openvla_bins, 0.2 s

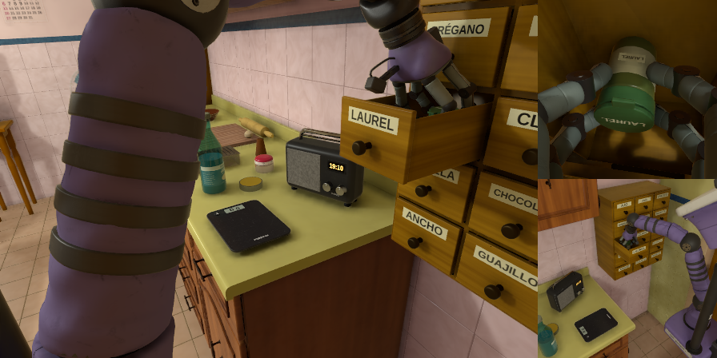R 283 -97 540, 55 74 39, -36 -21 91, 24, tips 19 -18 146, 18 22 146, -18 22 146, -18 -24 146. Camera 1398, -5 -91 -41

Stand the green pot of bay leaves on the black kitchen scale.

128 128 128 128 128 128 18 128 128 128 128 128 129 128 128 128 128 128 129
